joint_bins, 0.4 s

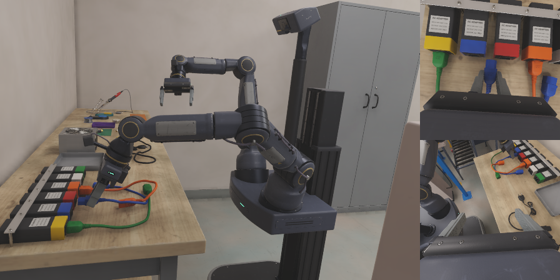R joints -1 3 -3 87 27 83 101, 423 -165 246, 14 72 -68, 97 -25 -7, 110. L joints 20 50 37 57 126 -58 15, 712 294 33, 47 0 -88, 0 -100 0, 25. Torso joints 385. Camera 633 1135 411, -26 -94 -23, -96 25 7

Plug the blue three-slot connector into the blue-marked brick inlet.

128 128 128 128 128 128 128 255 140 133 131 119 131 129 111 0 128
